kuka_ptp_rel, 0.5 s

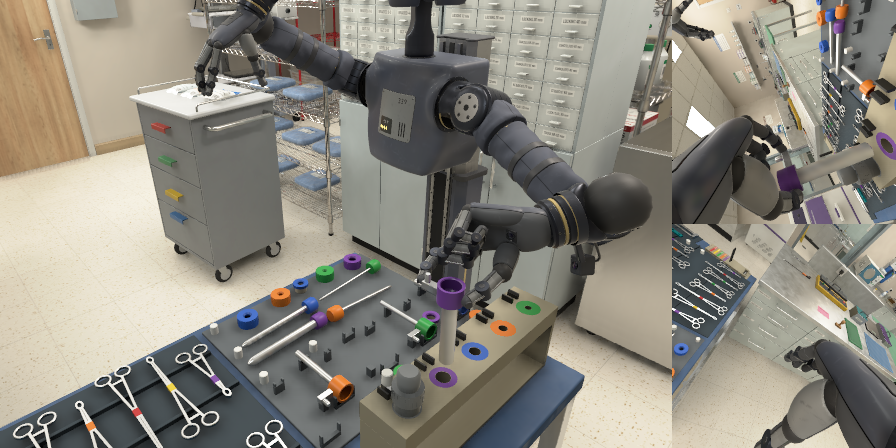R joints 120 14 -79 81 82 -98 67, 541 6 393, 0 0 -100, 100 0 0, 96, tips 15 -12 123, 21 106 124, 4 106 125, -13 107 122, -28 104 102. L joints 20 65 24 73 109 -74 -125, 551 599 251, 92 13 -38, -17 99 -5, 31, tips 14 -17 124, 16 -79 125, 6 -45 63, -10 -43 56, -22 -42 51. Torso joints 653. Base. Camera 924 926 590, -49 -74 -46, -83 56 -3

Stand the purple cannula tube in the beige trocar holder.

L: PTP_REL {A1 0.35, A2 -0.76, A3 -0.06, A4 -1.55, A5 0.38, A6 -1.40, A7 -4.63}
L: GRIP(15.6)
